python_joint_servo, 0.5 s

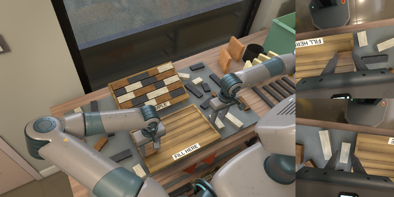R joints 83 53 -96 137 -101 85 -93, 419 -232 41, 0 0 -100, 4 100 0, 47. L joints 99 37 -112 135 83 -73 98, 419 149 55, -1 -1 -100, 0 100 -1, 58. Torso joints 638. Base. Camera 13 346 957, 58 -28 -77, -45 -89 -2
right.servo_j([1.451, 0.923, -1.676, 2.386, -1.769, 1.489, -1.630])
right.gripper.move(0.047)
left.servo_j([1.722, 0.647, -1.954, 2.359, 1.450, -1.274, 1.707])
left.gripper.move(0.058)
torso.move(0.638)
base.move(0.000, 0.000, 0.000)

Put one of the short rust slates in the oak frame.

right.servo_j([1.435, 0.922, -1.683, 2.381, -1.791, 1.481, -1.632])
left.servo_j([1.709, 0.649, -1.962, 2.357, 1.431, -1.271, 1.707])
left.gripper.move(0.048)
